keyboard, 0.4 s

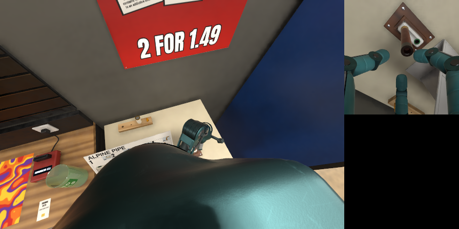R 135 655 218, -1 100 1, -85 -1 -52, 41, tips 0 -29 152, 25 14 152, -25 14 152. Base. Camera 856, 0 87 50, 100 0 0

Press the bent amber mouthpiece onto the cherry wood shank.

> a49 r30 w66 i8 e2 l1
